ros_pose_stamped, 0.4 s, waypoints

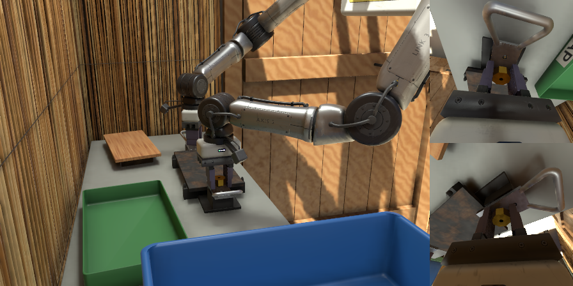R 447 -350 885, 0 0 -100, -40 -92 0, 30. L 450 -12 884, 0 0 -100, 100 3 0, 29. Base. Camera 657 845 1265, -21 -93 -31, -97 23 -2
right_pose: {position: {x: 0.4471, y: -0.3495, z: 0.8851}, orientation: {x: 0.979, y: -0.206, z: -0.001, w: 0.000}}
right_gripper: {position: 0.0300}
left_pose: {position: {x: 0.4496, y: -0.0122, z: 0.8836}, orientation: {x: -0.697, y: -0.717, z: 0.000, w: 0.000}}
left_gripper: {position: 0.0292}
base: {forward: 0.0000, left: 0.0000, turn_left: 0.000}

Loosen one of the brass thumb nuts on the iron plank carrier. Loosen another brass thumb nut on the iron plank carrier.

right_pose: {position: {x: 0.4484, y: -0.3506, z: 0.8845}, orientation: {x: 0.958, y: -0.285, z: 0.000, w: 0.000}}
right_gripper: {position: 0.0442}
left_pose: {position: {x: 0.4494, y: -0.0138, z: 0.8837}, orientation: {x: -0.754, y: -0.657, z: -0.001, w: -0.002}}
left_gripper: {position: 0.0392}
base: {forward: 0.0000, left: -0.0002, turn_left: 0.000}
